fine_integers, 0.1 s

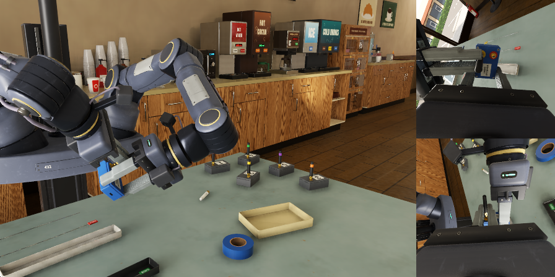R 564 16 176, -39 61 -69, 83 -10 -55, 8. L 577 -7 126, -40 -78 -47, -29 60 -75, 44. Camera 1191 -183 386, -82 52 -26, 53 85 0
56397,1567,17590,-18773,-13841,-666,761,57725,-746,12565,929,-23281,12174,4394

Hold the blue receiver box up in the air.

56260,1355,17467,-18774,-13839,-665,44,57722,-738,12586,944,-23293,12169,3411
